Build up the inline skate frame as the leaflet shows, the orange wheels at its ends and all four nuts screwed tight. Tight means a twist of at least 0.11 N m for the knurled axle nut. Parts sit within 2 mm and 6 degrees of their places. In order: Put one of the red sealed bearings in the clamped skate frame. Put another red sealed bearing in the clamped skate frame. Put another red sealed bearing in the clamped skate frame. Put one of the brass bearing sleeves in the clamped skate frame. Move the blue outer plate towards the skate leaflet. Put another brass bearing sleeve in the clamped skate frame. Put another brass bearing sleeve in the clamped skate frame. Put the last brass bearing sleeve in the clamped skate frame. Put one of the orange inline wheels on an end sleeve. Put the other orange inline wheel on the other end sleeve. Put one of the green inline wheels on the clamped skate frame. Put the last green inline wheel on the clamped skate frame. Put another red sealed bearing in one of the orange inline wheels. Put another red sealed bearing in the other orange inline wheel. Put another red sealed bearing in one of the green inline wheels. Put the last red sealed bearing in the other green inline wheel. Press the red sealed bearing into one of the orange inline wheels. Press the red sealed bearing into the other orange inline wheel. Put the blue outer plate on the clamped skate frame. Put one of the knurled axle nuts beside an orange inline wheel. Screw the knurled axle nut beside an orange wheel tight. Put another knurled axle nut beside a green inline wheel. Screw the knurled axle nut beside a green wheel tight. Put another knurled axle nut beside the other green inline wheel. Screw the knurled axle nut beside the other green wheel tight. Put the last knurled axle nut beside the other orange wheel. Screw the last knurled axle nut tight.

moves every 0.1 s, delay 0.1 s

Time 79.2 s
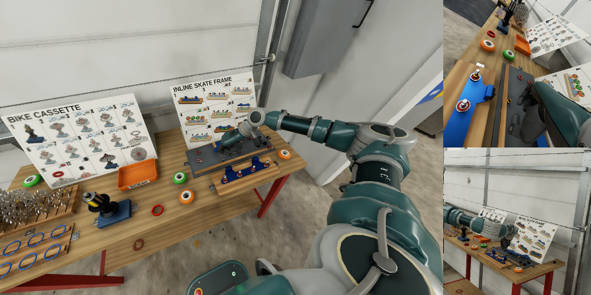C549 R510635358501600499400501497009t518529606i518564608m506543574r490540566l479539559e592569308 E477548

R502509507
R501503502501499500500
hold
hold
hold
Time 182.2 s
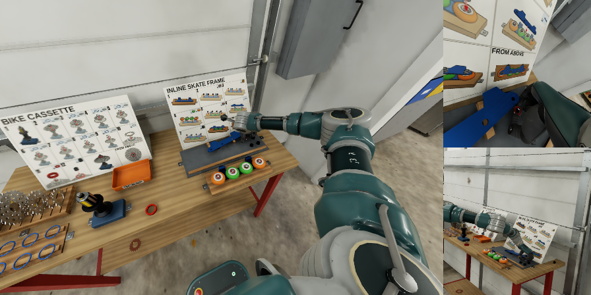C549 R533645392501600500549500587009t517528607i518562608m506544574r490540566l478539559e577565319 E477548

Rt501504499i501496499m500500497r500500497l501501497
Rm500500497r500500497l501501497
R499496498t500502499i500497499m500500497r500500497
R499491498t500501499m500500497r500501497l500501498
R499481494500497500500
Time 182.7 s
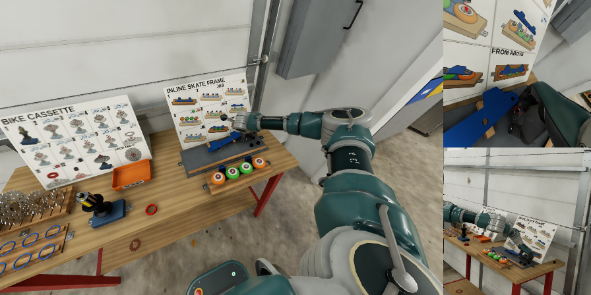C549 R533644392501600500549500587008t518530607i518562608m507544569r490540561l479540555e578565319 E477548

R499470486500492500500e517485491
R497464473500485500500e529482482
R496467458500477500500e537486474
R495476447500472500500e541492467
R494487439500470500500e541497463
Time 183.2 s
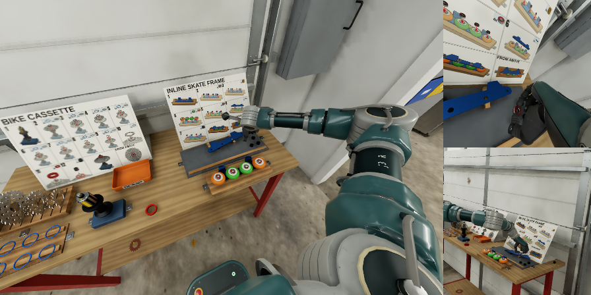C549 R532630379501600500525499597008t518530606i518562608m507544568r490541560l479541554e589558312 E477548

R493495435500469501500t500502499i501496498e537501461
R493499434499469500500m500500499
R494501441499471500500i501495498r500501499
R494504451499474500500m500501498r500501498l500500499
R496507465499480501500
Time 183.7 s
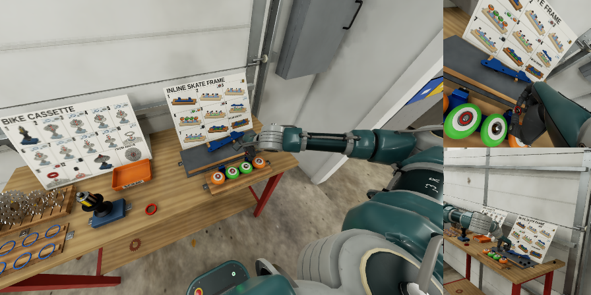C548 R528628348501600501473500596008t518530607i518562608m507544567r490542559l479541554e607558293 E477548

R497509479499487501500m500500498l500500499
R499508489499494500500m500500499
R499504495500498500500t500501499i501496498
Rm500500501r500500501l501500501
Ri500497498m500499502
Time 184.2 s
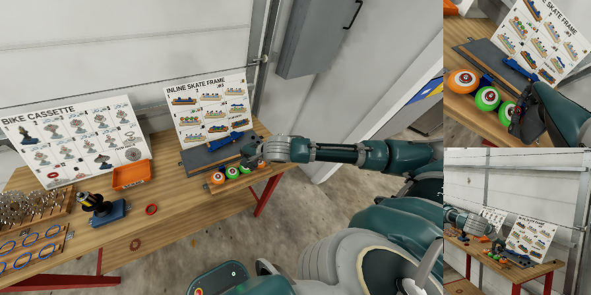C548 R527631341501600500457500590008t518530607i518562608m507545565r490542558l478541553e610559287 E477548

Rm500499502r500500502
R499500499m500500502l500499501
R498501500
R498502499
R499503499
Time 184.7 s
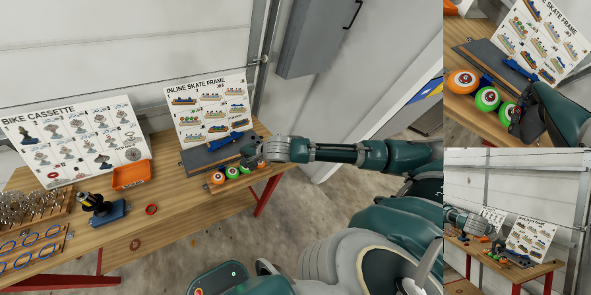C548 R527631341500600500457500590008t518530607i518562608m507544568r490542560l478540554e610559287 E477548

R499504498
R499505499
R499505499
R499505499
R499505499
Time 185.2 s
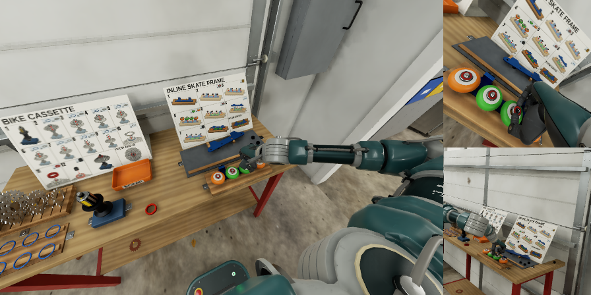C548 R527634341500600500457500590008t518530607i518562608m507544568r490542560l478540554e610559288 E477548

R500504499
R500502499
hold
R499500499
hold
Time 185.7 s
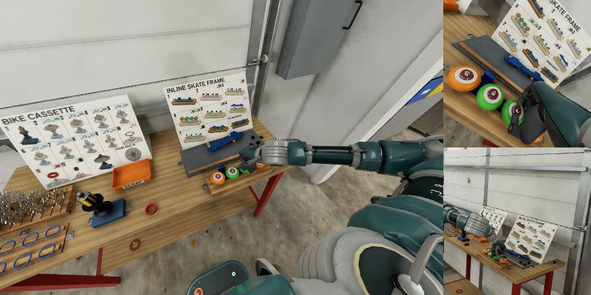C548 R527635341500600500457500590008t518530607i518562608m507544568r490542560l478540554e609559289 E477548

hold
Rt499501499i500498499
Rt499500500i500499500
Rt500499500i500501500
Rt500498500i500502500
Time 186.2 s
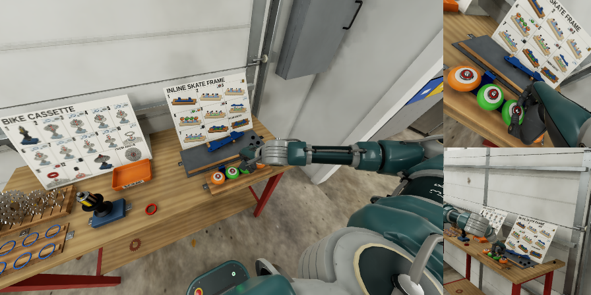C548 R527635341500600500457500590009t518529607i518562608m507544568r490542560l478540554e609559289 E477548

Rt500497500i499503500
Rt499495500i499506500m500500501r500500501l500500501
Rt499497500m500500504r500499503l500500502
Rm500499505r500498503l500500503
Rr500498503l500500502
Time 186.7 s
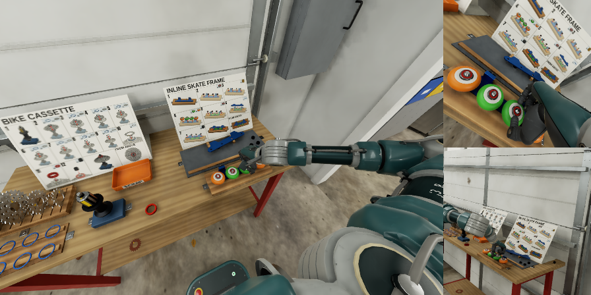C548 R527635341500600500457500590017t517524607i517569608m507544571r490541563l478540556e609559289 E477548

Rm500500502r500500502l500500502
R500497499m500500502r500500502
R500492499
R497486497500499500500r500500501l501500501
R492483495r500500501
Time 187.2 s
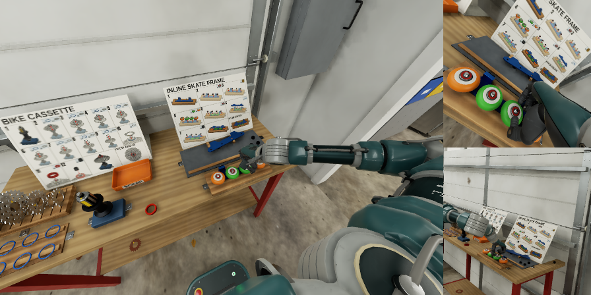C548 R527633340500600500457500590016t517524607i517569608m507543574r490540565l478540559e610559288 E477548

R482485492500498500500
R471492487500497500500l500499501
R460497483500495499500e480498532
R452499479500494499500
R451500479500494500500
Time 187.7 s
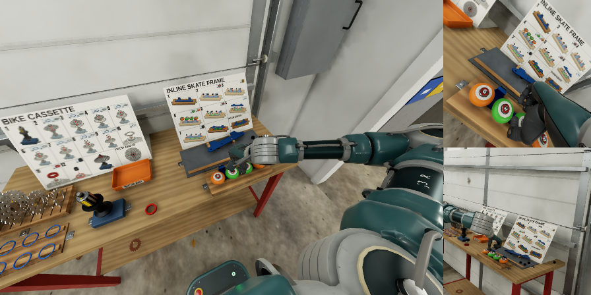C548 R513629335501600500452500588016t517524607i517569608m507543574r490540566l479539560e605559296 E477548

R459504480500496500500
R471507485500497500500
R483508491
R492506495500499501500
hold
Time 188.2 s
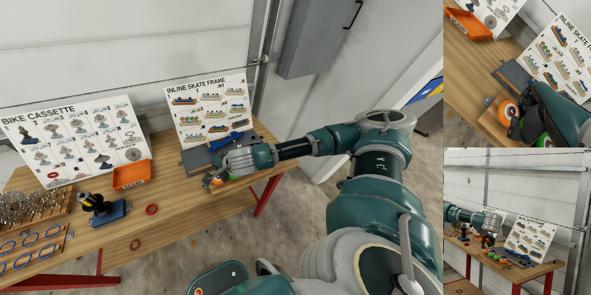C548 R497632328501600500447500585016t517524607i517569608m507543574r490540566l479539560e590561311 E477548

R499501498
hold
hold
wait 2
R499499500
hold
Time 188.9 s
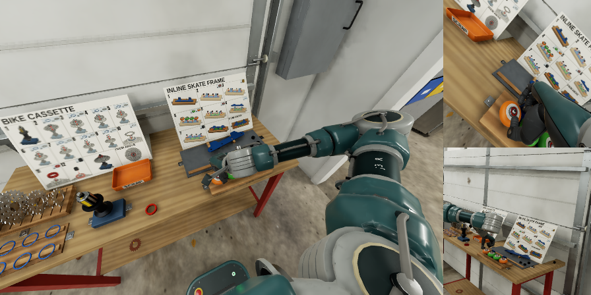C548 R497632328500600500446500584016t517524607i517569608m507543574r490540566l479539560e590561312 E477548

hold
hold
Rt501505500i501495500
R500500498
R500501498i500495500
R500502499t500502500i500496500
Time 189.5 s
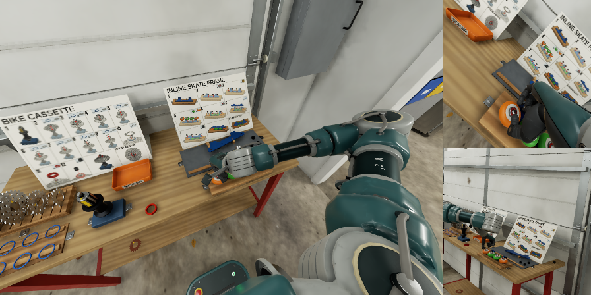C548 R497632328500600500446500584010t518528607i518565608m507543574r490540566l479539560e590561312 E477548

R499502499
R499503499t499502500
R499503499t499499499i500498499
R500504499t500502498i501496498m500500497r500501498l500501498
R500504498t500500499i500500499m499500500r500501500l501500500
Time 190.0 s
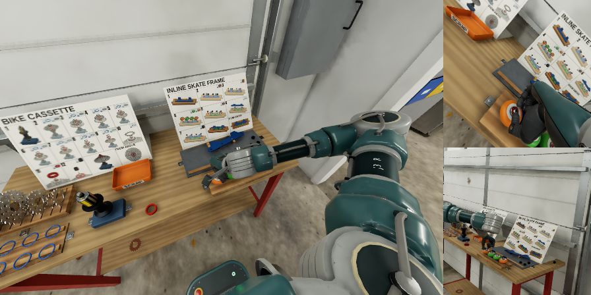C548 R497634328500600500446500584006t517530606i518560607m507543574r490540566l478539559e590562312 E477548

R500504498t500502499i500499499m500500499r500500499l500500499
R499504499t500501501i499502501m500500502r500500501l500500501e499498501
R499504499
hold
hold
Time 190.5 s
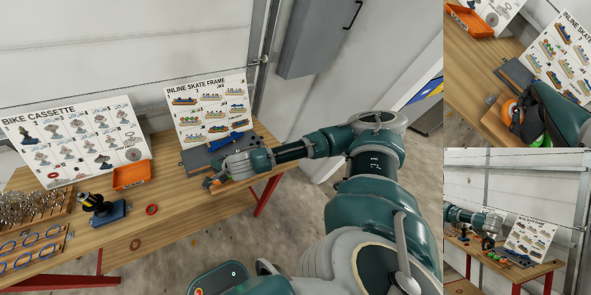C548 R497636328500600500446500584004t517533606i518561607m506543575r490541566l478539560e589562312 E477548

hold
Ri500501501
hold
R500496498
R500492499
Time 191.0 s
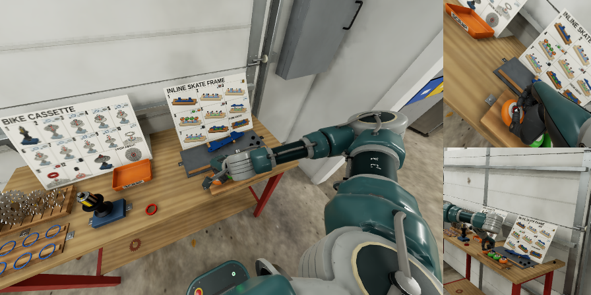C548 R497636328500600500446500584004t517533606i518561608m506543575r490541566l478539560e589562312 E477548

R502490500
R506490502
R515492506
R524495509
R528499511
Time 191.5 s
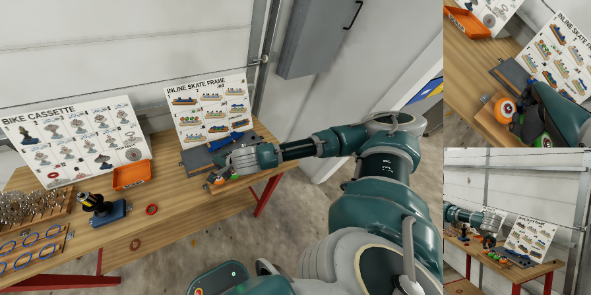C548 R502632330500600500446500584005t517533606i518562608m506543575r490541566l478539560e593560309 E477548

R527501511
R519502508
R511502504
hold
hold
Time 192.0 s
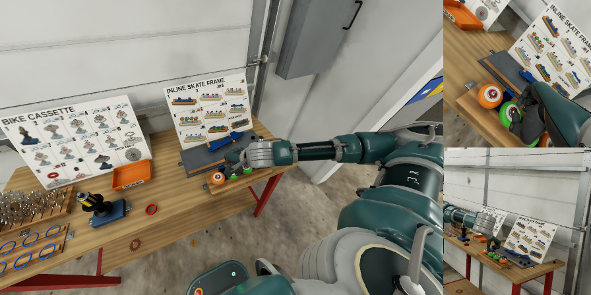C548 R512633335500600500446500584005t517533606i518562608m506543575r490541566l478539560e603560299 E477548

hold
R500503499
R500506498
R499507498
R499506499
R499505499
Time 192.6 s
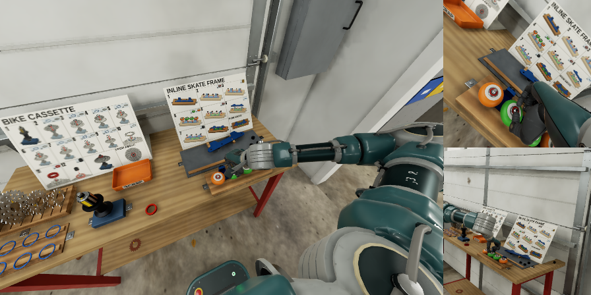C548 R512635335500600500446500584005t517533606i518562608m506543575r490541566l478539560e602560299 E477548

R500503499
hold
hold
R499497498
R500493498
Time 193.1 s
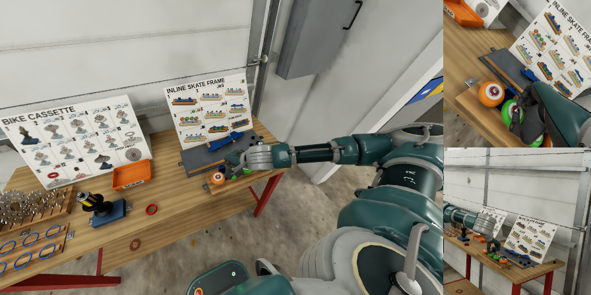C548 R512636335500600500446500584005t517533606i518562608m506543575r490541566l478539560e602561299 E477548

R502489500
R506489502
R515493506
R524496509
R529499511
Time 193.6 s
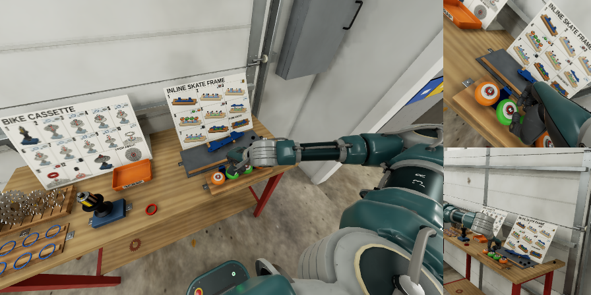C548 R515632336500600500446500584005t517533606i518562608m506543575r490541566l478539560e605559295 E477548

R527500511
R519502508
R510503504
R504505501
R501507499
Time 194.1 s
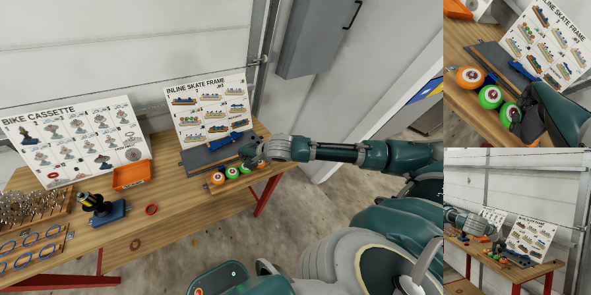C548 R527633341500600500446500584005t517533606i518562608m506543575r490541566l478539560e611559286 E477548

R500506498
R499505498
R499504499
R499504499
hold
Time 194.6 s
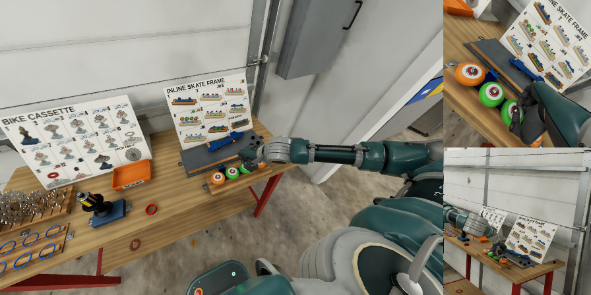C548 R527636341500600500446500584005t517533606i518562608m506543575r490541566l478539560e610559287 E477548

hold
R500497498
R500493498
R502489500
R506489502
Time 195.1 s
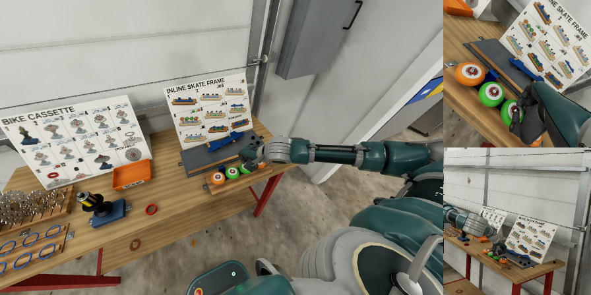C548 R527635341500600500446500584005t517533606i518562608m506543575r490541566l478539560e611559287 E477548

R515492506
R524496509
R529499511
R527501510
R519502507
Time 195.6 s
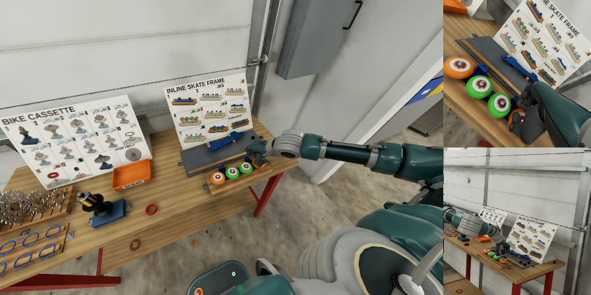C548 R537632345500600500446500584005t517532606i518562608m506543575r490541566l478539560e614558280 E477548

R510502504
R504504501
R501507499
R499507499
R499505499
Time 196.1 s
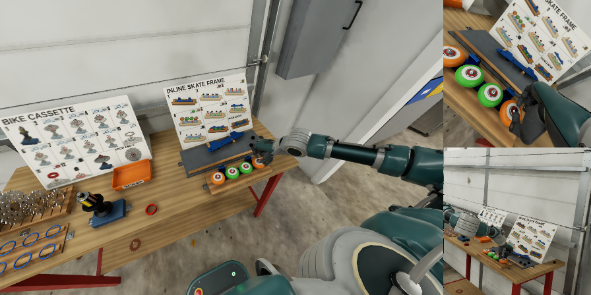C548 R542634347500600500446500584005t517532606i518562608m506543575r490541566l478539560e615558277 E477548

R499504499
R499504498
hold
R499501498500500499500
hold
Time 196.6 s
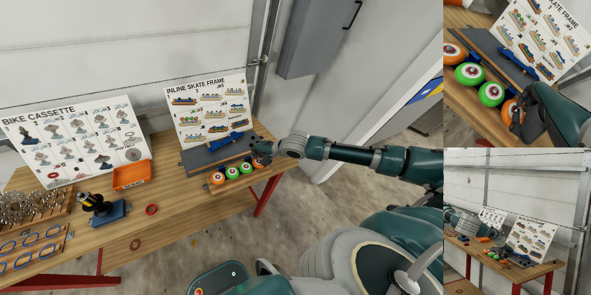C548 R542636348500600500446500584005t517533606i518562608m506543575r490541566l478539560e615558278 E477548

hold
R500496498t500496501i499503500
R499490499t500491501i498508500
R496478501t500492500
R492471502t500496500i500504500
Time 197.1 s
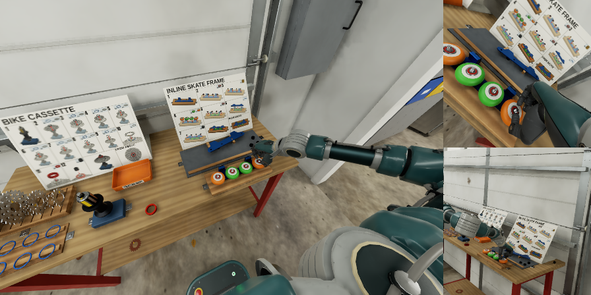C548 R542634347501600500447501585011t517528607i517565608m506543575r490541566l478539560e615558278 E477548

R486472506
R481480510
R483491509
R489500505
R495503501
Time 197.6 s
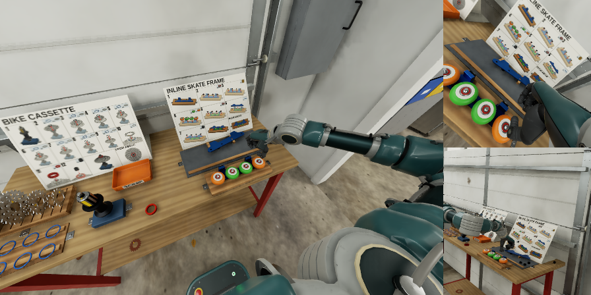C548 R535623352501600500446501584017t517524607i517569608m506543575r490541566l478539560e612558283 E477548

hold
hold
hold
Ri499501502
Rt500495508i499508510m499501511
Rt500482516i501522516m498515534
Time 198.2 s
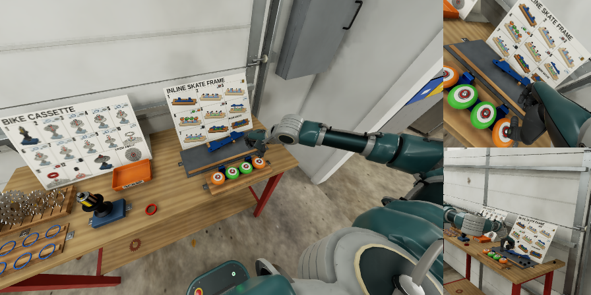C548 R535624352501600500446501584019t517523609i516572612m506543578r490541566l478539560e612558284 E477548

Rt499471515i503530513m499537546
Rt501471507i505523505m501557535
Rt499481500i506509500m502546515
Rt498492499i504505499m501527502
hold
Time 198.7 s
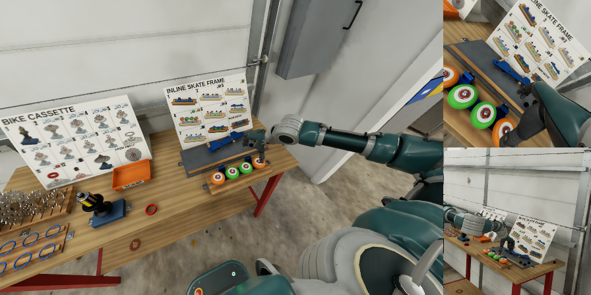C548 R535624352501600500446501584096t517489623i522603625m506600626r490541566l478539560e612558284 E477548

Rt499499500
hold
hold
R499495499t500505501i500495501m500495500
R499490500t500510501i500489501m500490500
R497489502t500514501i500486501m500488500
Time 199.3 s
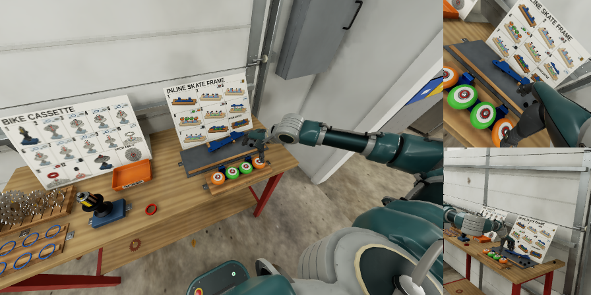C548 R535623352501600500447501584096t515490623i523602625m506603625r490541566l478539560e612558284 E477548

R494491505t500512501i501488500m500488500
R490495509500499500500i501488500m500488500
R487498513i500489500m500488500
R484499516t500502498i500488500m500488500
R481499520501499500500t500507499i500495500m500495500
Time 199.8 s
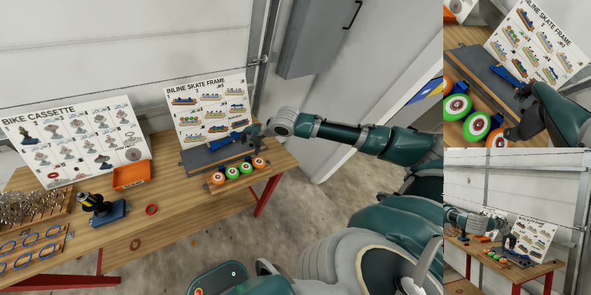C548 R530620357501600500446501584063t515504625i524582626m506583625r490541566l478539560e610558288 E477548

R478499523t500510500i500496500m500495500
R476500526500499500500t500511500
R475500527500499500500t500502500i500496500m500496500r500500499l500500499
R475500527t499500500i500499500m500499500r500499500l501500500
R476502526501499500500t499500500e476499525
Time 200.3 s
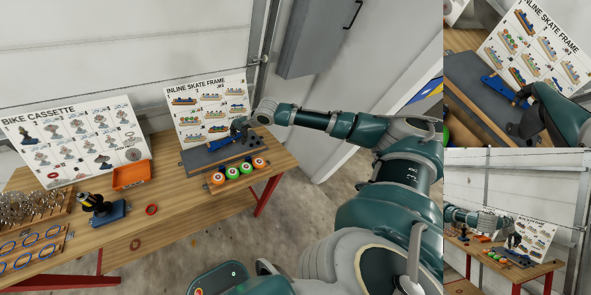C549 R518621372501600500444501583046t515514625i524575626m506575625r490540566l479539559e597559305 E477548

R478507523t500506499i500499499m500498499r500500499l500500499
R481515520501499500500t500502500i500501500m501500500r499500500l500499500
R484522516t500502500l500499500
R488525513501499500500r500500501l500500501
R491523509m500501500
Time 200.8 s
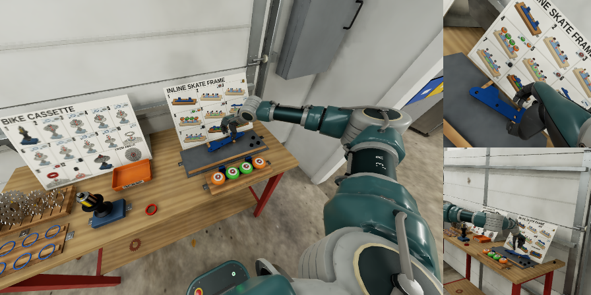C549 R509629383501600500443501582043t515517624i524576625m507575625r490540566l479539560e586561314 E477548

R495517505
R497511502
hold
R499501499500500500500
hold
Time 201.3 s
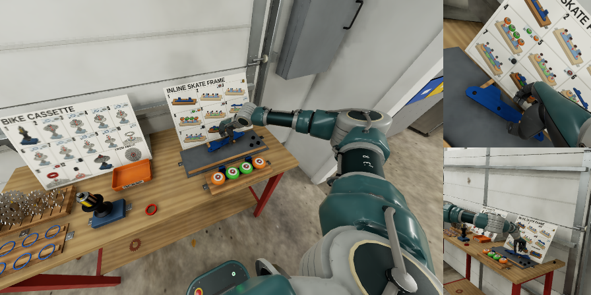C549 R507635385501600501442500582043t515518624i524576625m507576625r490540566l478539560e583564316 E477548

hold
R499503498
R499506498
R499508498
R499507499
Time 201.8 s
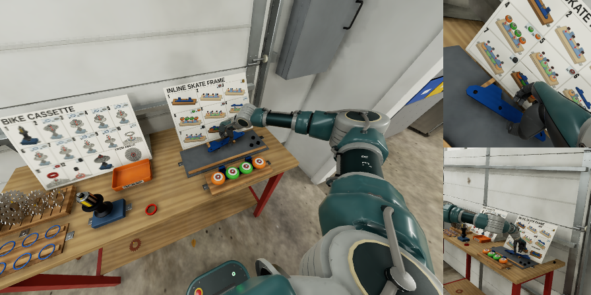C549 R507637385501600500442500582043t515518624i524576625m507576625r490540566l478539560e583564316 E477548

R500506498
R500505498
hold
hold
hold
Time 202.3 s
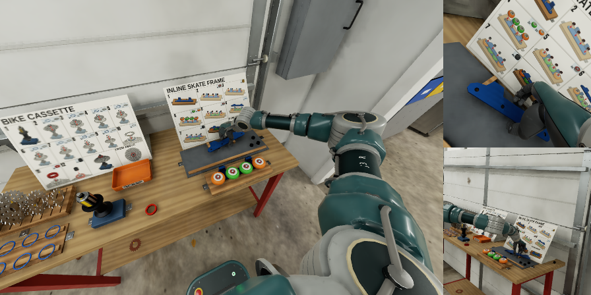C549 R507639385501600500442500582043t515518624i524576625m507576625r490540566l478539560e582565316 E477548

Rt500505500i500495500m500495500
hold
Rt500505500i500494500m500495500
Rt500504500i500495500m500495500
Rt500499500i500494500m500495500
Ri500494500m500495500
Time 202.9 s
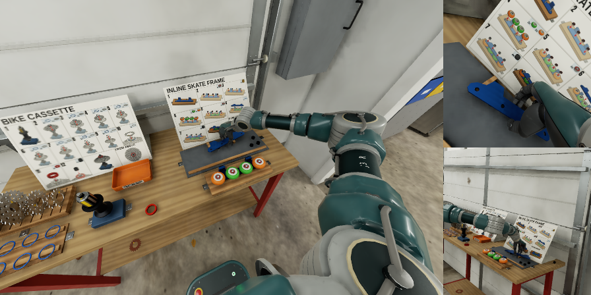C549 R507639385501600500442500582030t515522625i524568626m507568626r490540566l478539560e582565316 E477548

Rt500502500i500499500m500499500
Rt501509499i499499499m500499499r500500499l500500499
Rt501514498i499498499m500498499r500500497l501500497
Rt501514497i499495499m499495498
Rt501511498r500500497l501501497
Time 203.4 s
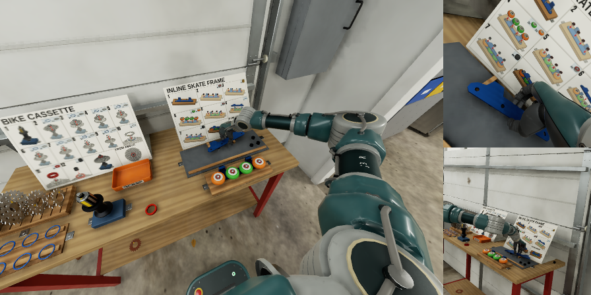C549 R507639385501600500442500582028t515524625i523567626m506567625r490540564l479539558e582565316 E477548

Rt501512497i499492498m500493497r500500497l501500497
Rm500493498r500500497l500500498
Rt500512497r500500497l500500498
hold
Ri500494498r500501497l500501498
R499498499500501500500
R499495499
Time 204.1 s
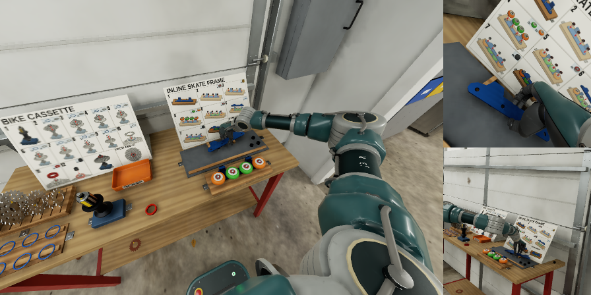C549 R507639385501600500442500582027t515524624i523566625m506566625r490540559l479540554e583565316 E477548

R499491498i499494499r499501499l500501498
R501483494e506490497
R503473487500501500500
R505469476500503500500r500501499
R509473464500504500500
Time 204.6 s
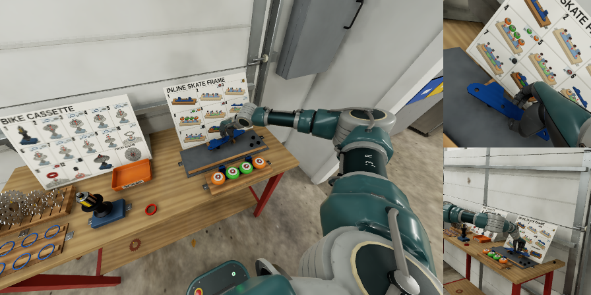C549 R508630382501600500444500583027t515524624i524566626m506567625r490541557l478541551e587561313 E477548

R512481453500506500500
R514490444500507500500
R514497440500508500500
R514500440499507500500
R512502446499506499500
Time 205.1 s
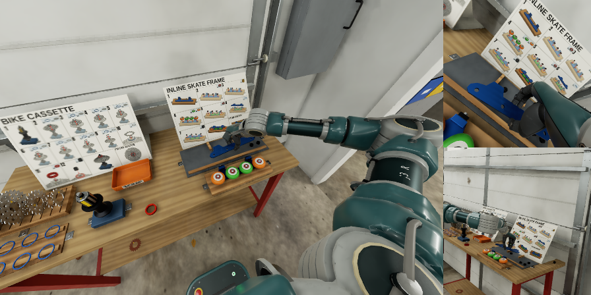C548 R514624359500600501453499588027t515524624i524566626m506567625r490542556l478541551e599560303 E477548

R510505456499505499500
R507507469499504500500
R504509481
R501507490
R500503496
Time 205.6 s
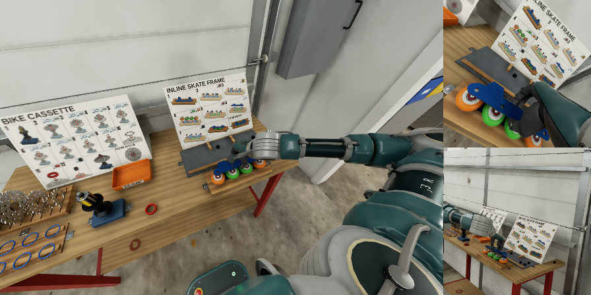C548 R519627339500600500460500592027t515524624i524566626m506567625r490542556l478541551e606561294 E477548

hold
hold
R500500499500501499500
R500502499501502499500e499497502
R499503499
